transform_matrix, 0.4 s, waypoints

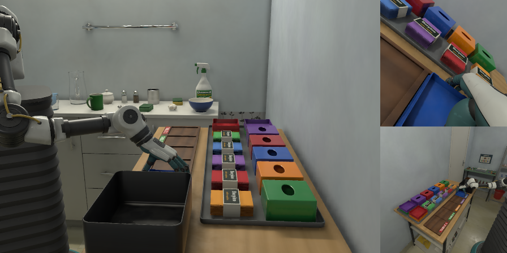R 427 -504 28, 1 -1 -100, 88 -48 1, 96, tips 15 -22 118, 21 114 120, 4 113 122, -12 112 120, -28 105 101. Base. Camera 70 -1460 486, 40 87 -28, 91 -42 -1
matrix: 0.483 0.875 0.006 0.427 0.875 -0.483 -0.008 -0.504 -0.004 0.010 -1.000 0.028; gripper: 0.096; thumb: 0.015 -0.022 0.118; index: 0.021 0.114 0.120; middle: 0.004 0.113 0.122; ring: -0.012 0.112 0.120; little: -0.028 0.105 0.101
base: 0.000 0.000 0.000

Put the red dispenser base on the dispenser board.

matrix: 0.491 0.871 -0.004 0.427 0.871 -0.491 -0.001 -0.504 -0.003 -0.003 -1.000 0.027; thumb: 0.015 -0.029 0.113; index: 0.021 0.122 0.114; middle: 0.004 0.123 0.114; ring: -0.013 0.123 0.111; little: -0.029 0.118 0.091
